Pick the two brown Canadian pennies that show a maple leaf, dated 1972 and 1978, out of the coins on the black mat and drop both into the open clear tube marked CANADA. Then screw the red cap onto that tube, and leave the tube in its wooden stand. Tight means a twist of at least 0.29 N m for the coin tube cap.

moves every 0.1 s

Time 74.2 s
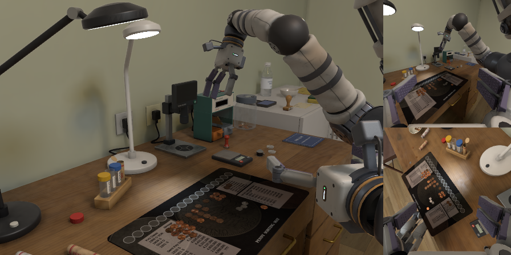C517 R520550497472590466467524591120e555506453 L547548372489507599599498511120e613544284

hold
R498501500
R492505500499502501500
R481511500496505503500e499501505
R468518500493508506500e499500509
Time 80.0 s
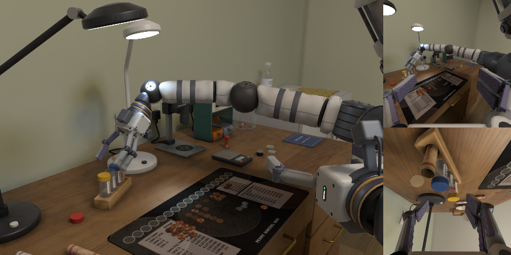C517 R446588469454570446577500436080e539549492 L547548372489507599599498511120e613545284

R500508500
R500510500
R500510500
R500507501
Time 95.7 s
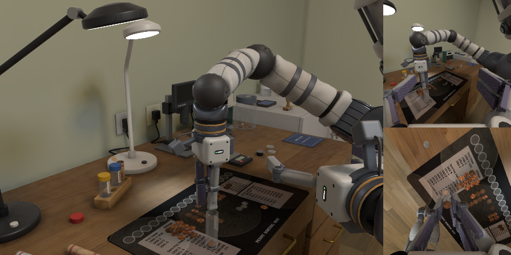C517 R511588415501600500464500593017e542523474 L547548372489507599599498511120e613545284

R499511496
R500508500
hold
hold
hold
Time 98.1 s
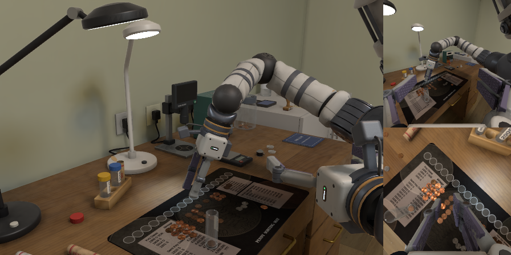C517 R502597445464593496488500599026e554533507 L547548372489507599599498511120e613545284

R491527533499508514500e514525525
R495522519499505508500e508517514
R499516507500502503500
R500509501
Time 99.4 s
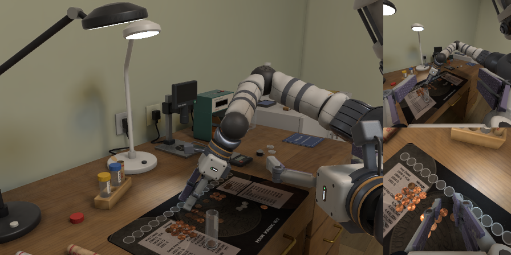C517 R500610452452588498496500600026e556541512 L547548372489507599599498511120e613545284

R504501500
R509500501
R514500501
R517500501
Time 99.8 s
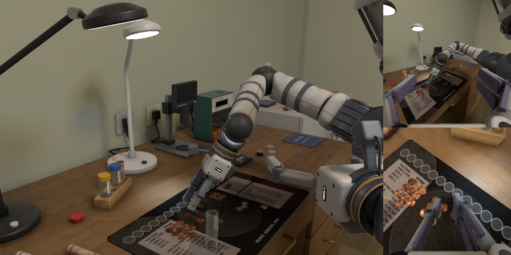C517 R502610453451587498496500600026e557541514 L547548372489507599599498511120e613545284

R516500500500501500500
R510497501499504499500
R505495502498509497500
R502496503496518495500
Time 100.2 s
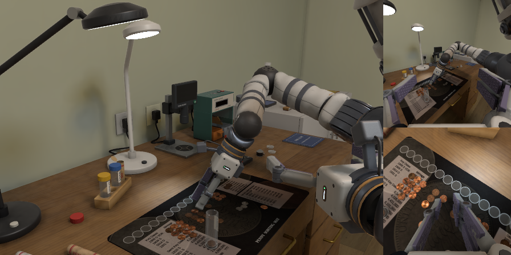C517 R508609453452588499500501600026e558541515 L547548372489507599599498511120e613545284

R502499503494526493500
R502501503493529492500
R503501504492529492500
R503501504492529493500
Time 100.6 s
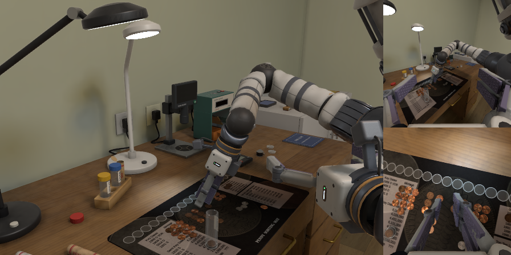C517 R509609455464593507540509591026e555539511 L547548372489507599599498511120e613545284

R503501504493530493500
R503501504493529492500
R503501504493529492500
R504500504493529492500
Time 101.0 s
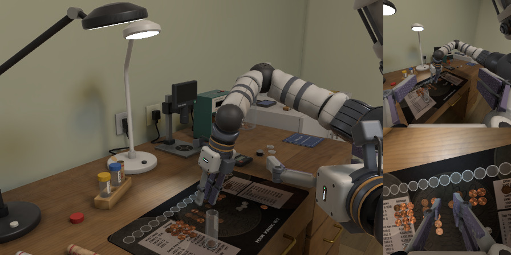C517 R510609456478597509576511564026e554539509 L547548372489507599599498511120e613545284

R504500503493529492500
R503501503493529493500
R503501504493529493500
R503501504493529492500
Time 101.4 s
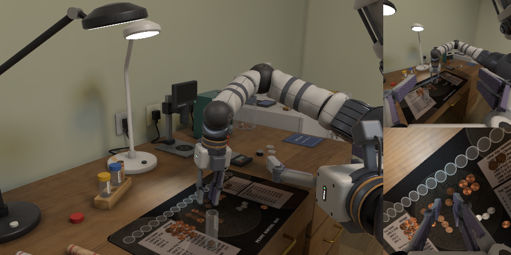C517 R512609458492600506596506526026e554539509 L547548372489507599599498511120e613545284

R503501503493527493500
R502500502496517496500
hold
R500500500500501500500
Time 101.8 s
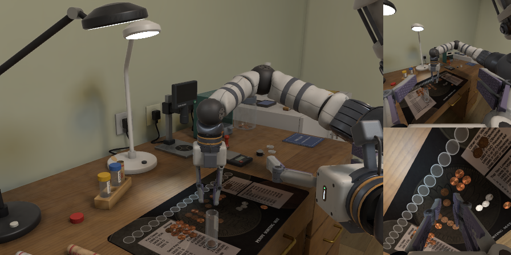C517 R512609459500600500600500500026e554540511 L547548372489507599599498511120e613545284

hold
hold
R500501497500499500500
R499502494
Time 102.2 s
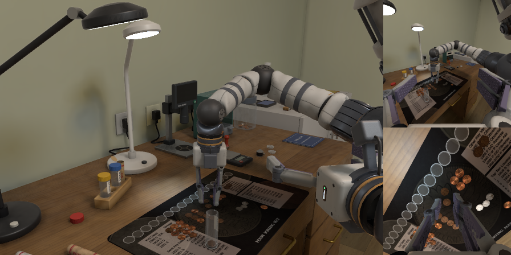C517 R512610458500600500600500500026e554540510 L547548372489507599599498511120e613545284

R499503492500499500500
R499503493500499500500
R499505496
R499507499
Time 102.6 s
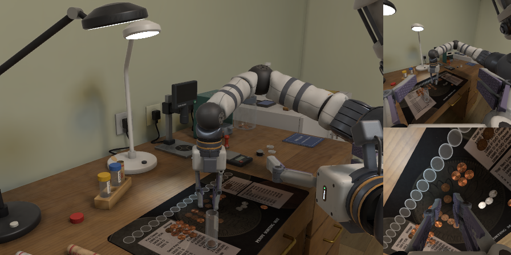C517 R512612456500600500600500501026e552540508 L547548372489507599599498511120e613545284

R500505500
hold
R500501500500499500490
R500501500500499500490
R500501500500500500487
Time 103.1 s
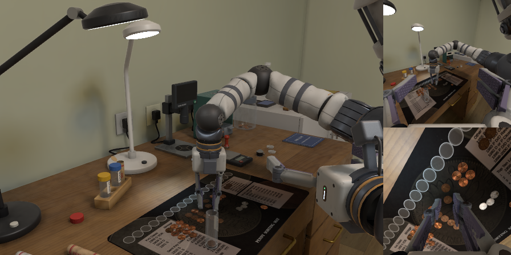C517 R512612456500600500600500502026e552540508 L547548372489507599599498511120e613545284

hold
hold
hold
hold
hold
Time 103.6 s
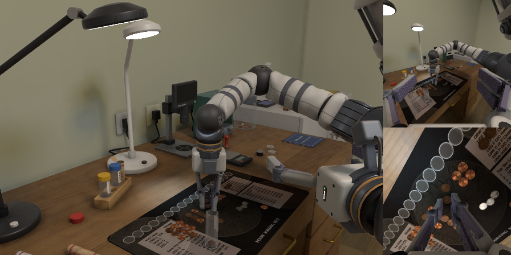C517 R512612456500600500600500502017e552540508 L547548372489507599599498511120e613545284

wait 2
R500498500
R500495500
R500488500
R500484500e502499502
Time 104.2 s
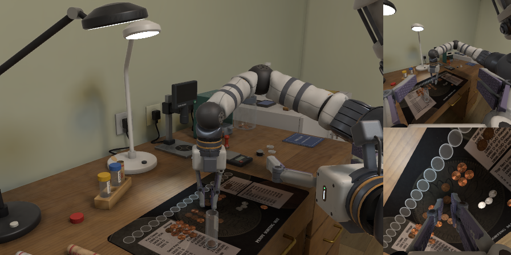C517 R512610456500600500600500502017e552539508 L547548372489507599599498511120e613545284

R500484500e502499502
R500489500e501497500
R500494500
R500497500
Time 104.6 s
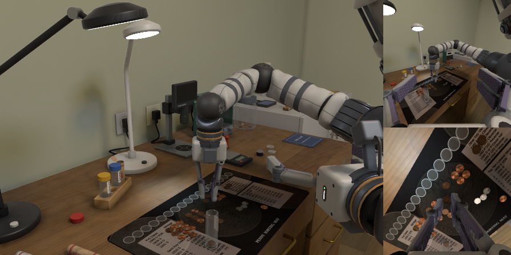C517 R512605456500600500600500502017e553538509 L547548372489507599599498511120e613545284

hold
hold
hold
R500496494500494500500
R501491487500487500500
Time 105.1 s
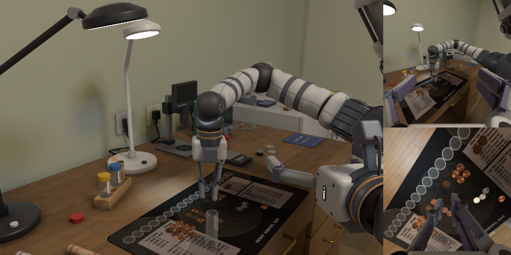C517 R512604455500600500600500505017e553538508 L547548372489507599599498511120e613545284

R501484479500479500500
R501481474500474500500
R501479471500471500500
R501479470499470499500
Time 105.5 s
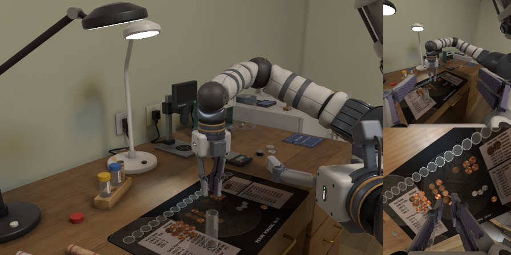C517 R513596443500600501590500544017e549534501 L547548372489507599599498511120e613545284

R501480470499470500500
R501482470500470500500
R501485468500471500500
R501489465500471500500
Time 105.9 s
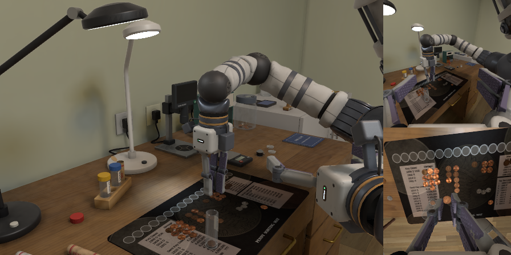C517 R513588430500600501563499578017e545529491 L547548372489507599599498511120e613545284

R502493463499470500500
R501497463499471500500
R501502469499476500500
R501506478499484501500
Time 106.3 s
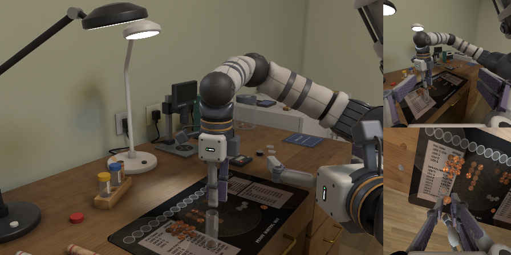C517 R514588416500600501530499596017e540529479 L547548372489507599599498511120e613545284

R500509489499492501500
R500510496
R500507500
hold
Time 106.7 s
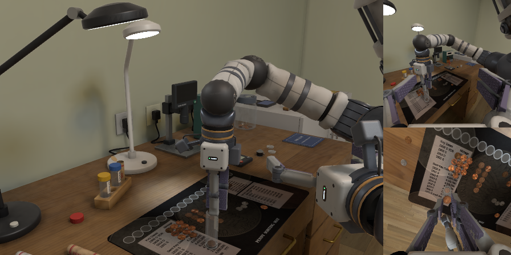C517 R514591414500600500525500597017e539530477 L547548372489507599599498511120e613545284

hold
hold
R500500500500500500510
R500500500500500500509
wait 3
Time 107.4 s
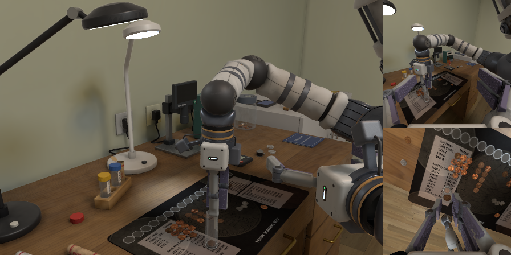C517 R514591414500600500525500597023e539530477 L547548372489507599599498511120e613545284

hold
hold
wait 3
R498495501
R492490503501499502500
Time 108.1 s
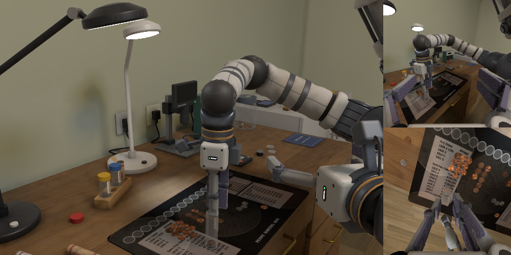C517 R513590414500600500525500597026e539530477 L547548372489507599599498511120e613545284

R474492508502499507500
R455497514503498513520e499502500 L499502501500500500460
R445502518504498516500e497506499 L495511505497497499460
R443504519504498516500 L489522511495494498460
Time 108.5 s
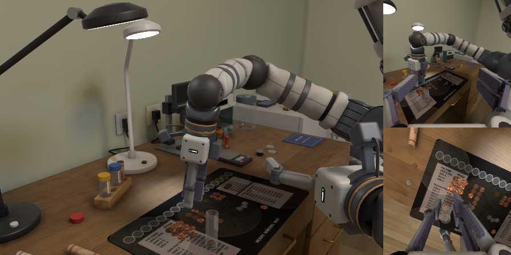C517 R498588419485599504523500597026e539530476 L546550373488508599599497513120e612545284

R443507518503498515500 L483536518492491498500
R442508519503498515500 L478547522489489497500
R441509519503499516500 L476552524487487497460
R441509519503499516500 L475553525486487496460
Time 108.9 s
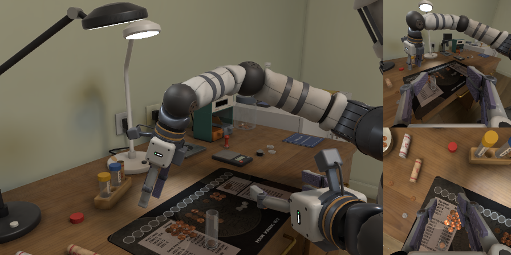C517 R474592427466594507521500598046e537534474 L537567382475522594596496527079e605543286

R441508519503498516500 L475553525487486496476
R442509519503498516500 L475553524487486497500
R443509518503498516500 L477551523487486497500
R444509518503498516500 L479547522487487497500
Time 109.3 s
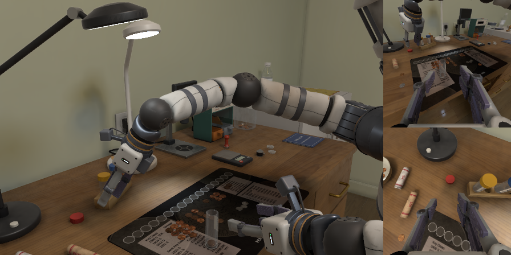C517 R450595435447585510519500598046e534541470 L527589392460540582589498545055e589540295

R449513516503498513500 L482542522491492497500
R456517513502499510500 L484536522
R470519509501499507500 L488526517499499500500
R482517505 L492517512
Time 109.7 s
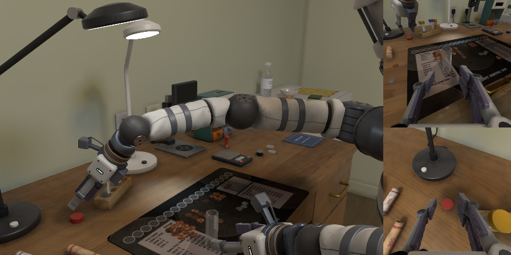C517 R432602440437577511517500599046e532553459 L520604401455547576586500551055e576545305

R492510502 L497508506
L499503502
hold
hold
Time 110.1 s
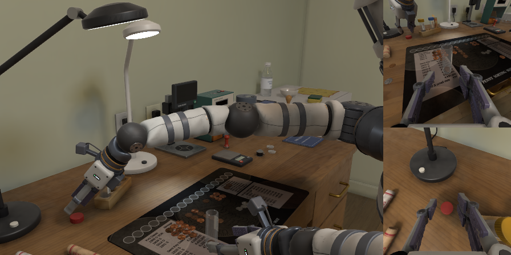C517 R431604441436576511516500599046e532556456 L520606402455547576586500551055e575547306

hold
L497502504
R500501500 L495504508
R500505500 L492505513
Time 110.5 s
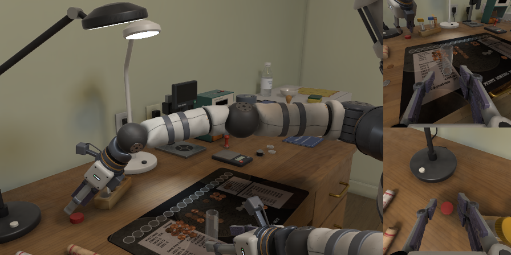C517 R430605441435576511516500599046e532556456 L518607404455547576586500551055e573548308

R500509500 L491506516
R500511500 L490505517
R500510500 L491503515
R500509500 L491502515
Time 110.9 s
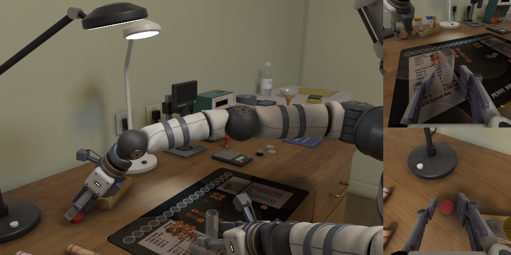C517 R430609441435576511516500599046e532558456 L514609411455547576586500551055e568550314

R500508500 L492501514
R500505500 L495500509
R500502500
hold
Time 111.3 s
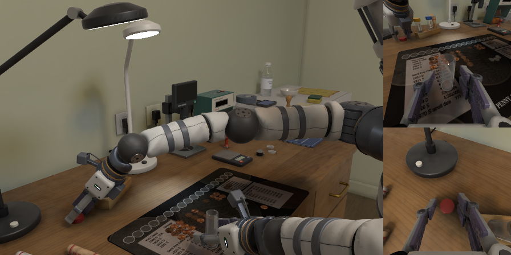C517 R430611441435576511516500599046e532560455 L512609414455547576586500551055e566550318

R500500500500500500481 L500500500500499500460
L500500500500500500460
L500500500500500500460
hold
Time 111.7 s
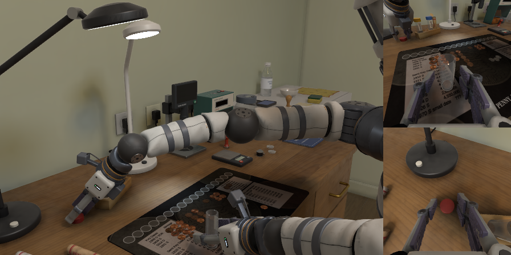C517 R430611441435576511516500599044e532560455 L512609414455547576586500551055e566550318

hold
hold
hold
R500500500500500500494 L500500500500500500460
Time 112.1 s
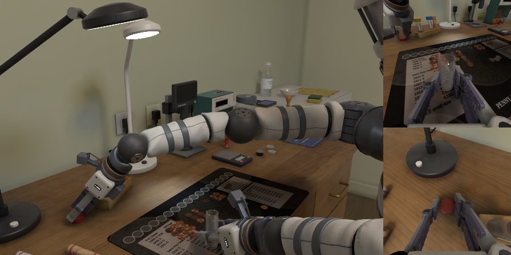C517 R430611441435576511516500599032e532560455 L512609414455547576586500551025e566550318

L500500500500500500472
hold
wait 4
R501492500
R502483499
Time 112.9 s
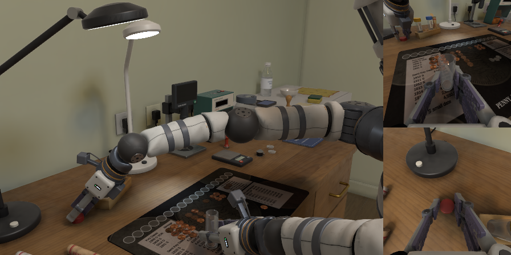C517 R431610441435576511516500599032e532559456 L512609414455547576586500551025e566550318

R502478499
R502480499
R501488500
R501496500
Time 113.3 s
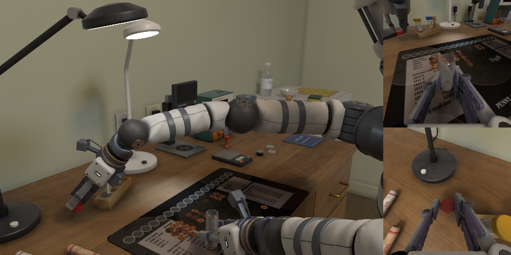C517 R431602440435575511516500599032e532554458 L512609414455547576586500551025e566550318

hold
hold
R507492498
R515483495
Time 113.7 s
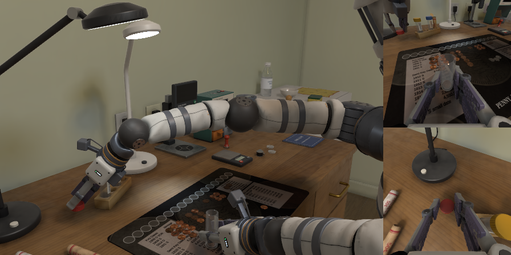C517 R432601440435575511516500599032e532552460 L512609414455547576586500551025e566550318

R526473492
R534469490
R541471488500496499500
R545478485500491499500
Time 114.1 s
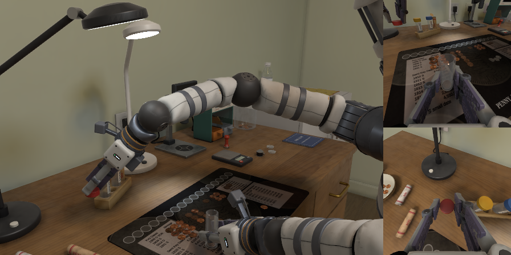C517 R443590437434575510516500599032e535539473 L512609414455547576586500551025e566550318

R549487482500486498500
R553494480500482498500
R554497480500481498500
R555498479500481498500
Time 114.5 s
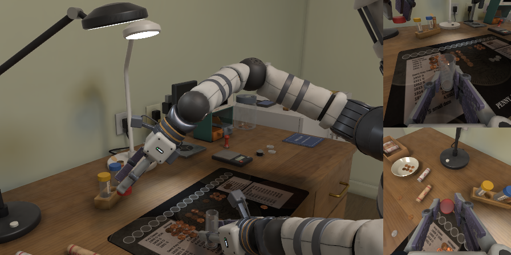C517 R467585428434575494491500600032e542532487 L512609414455547576586500551025e566550318

R555499478500480498500
R556499477500480499500
R556498477500480499500
R555499479500481499500
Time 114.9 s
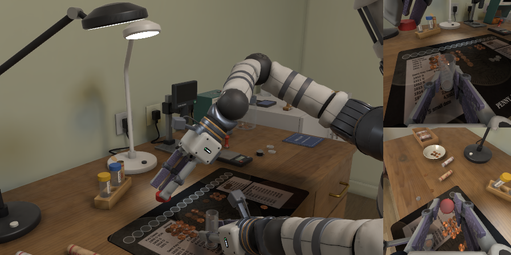C517 R490584419438574477464499593032e547530496 L512609414455547576586500551025e566550318

R548503482500484498500
R540505485500488498500
R528507489500493499500
R517507494
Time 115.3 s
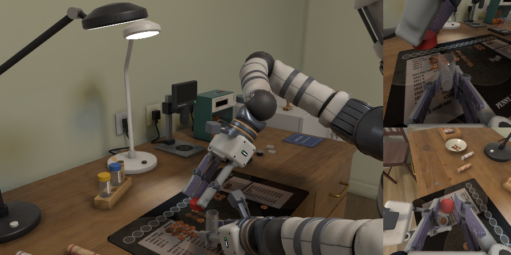C517 R506585413443575467449500586032e549529498 L512609414455547576586500551025e566550318

R508505497
hold
hold
hold
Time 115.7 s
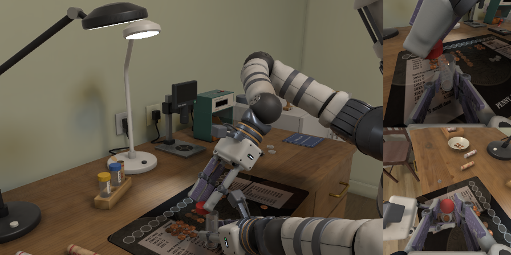C517 R508586412444575466448500586032e549529498 L512609414455547576586500551025e566550318

R505502503
R510504506
R511505506
R509505505
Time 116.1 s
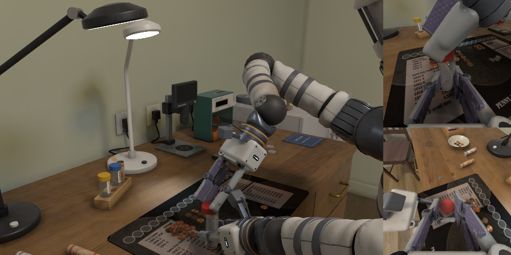C517 R511588414443575466448500586032e550530500 L512609414455547576586500551025e566550318

R506505503
R504505502
hold
R499502500
hold
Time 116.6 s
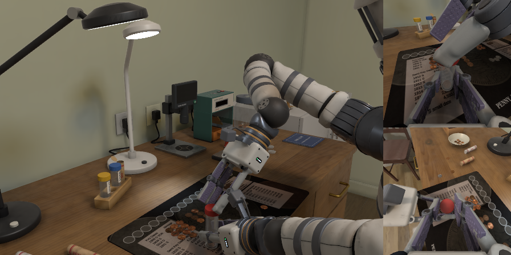C517 R513589415443575466448500586032e550531500 L512609414455547576586500552025e566550318

hold
R500501499
hold
R500502500
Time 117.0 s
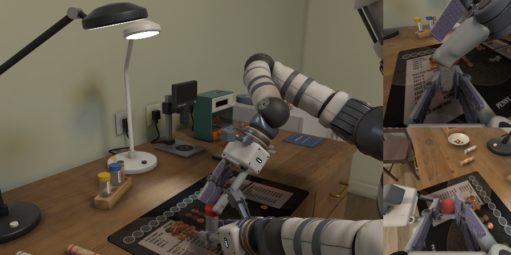C517 R513589415443575466449500586032e550531500 L512609414455547576586500552025e566550318

R500502500500500499500
R500504500
R500507500
hold
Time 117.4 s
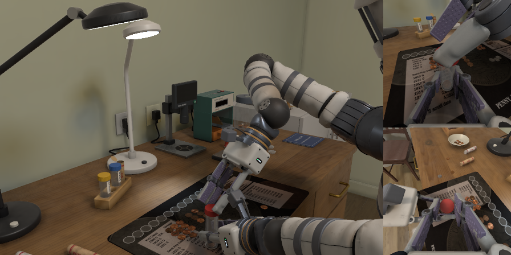C517 R513590415443575466449500586032e550531500 L512609414455547576586500551025e566550318

hold
hold
R500500500500500500513
hold
hold
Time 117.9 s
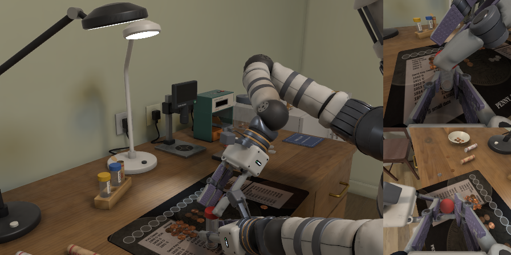C517 R513591415444576466449500586032e549531500 L512609414455547576586500551025e566550318

hold
hold
hold
R499501500501498499500
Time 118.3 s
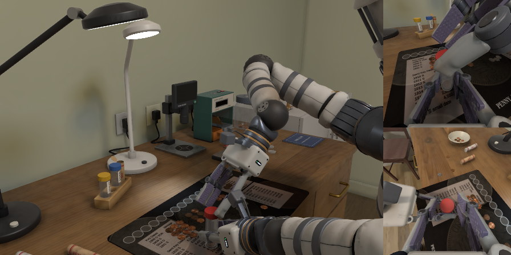C517 R513591415444576466449500586045e549531500 L512609414455547576586500551025e566550318

R498502499507489492500e500500501
R497503499512478485500
R497503498515473482500
R498502498517471483500
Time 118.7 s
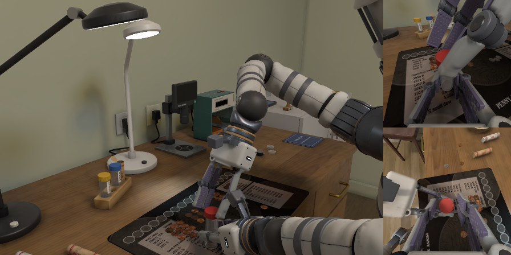C517 R512592415467588467429499570045e549531498 L512609414454547576586500552025e566550318

R500503498520470485500
R501504499521470487500
R501504499522471490500
R501504500522471493500
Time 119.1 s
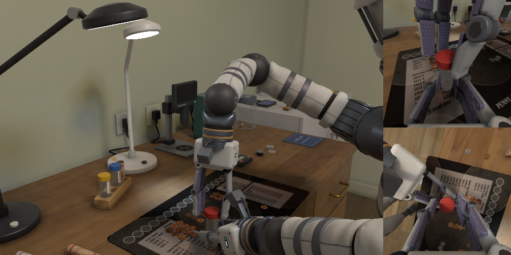C517 R512593414495599487406500534045e542529483 L512609414455547576586500552025e566550318

R500503500515471497500
R500501500506473499460
R500500501501483500460
R500500500500493501460
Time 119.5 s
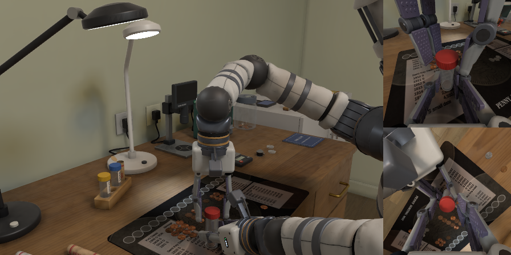C517 R512594414501600500400501499045e539530476 L512609414455547576586500551025e566550318

hold
R500500500500500500462
hold
hold
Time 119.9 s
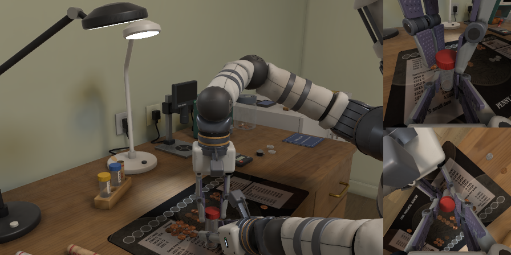C517 R512594414500600500400500498031e539530476 L512609414455547576586500552025e566550318

hold
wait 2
R499501500500522500500
R499501500500543500500
R500501500500553501500
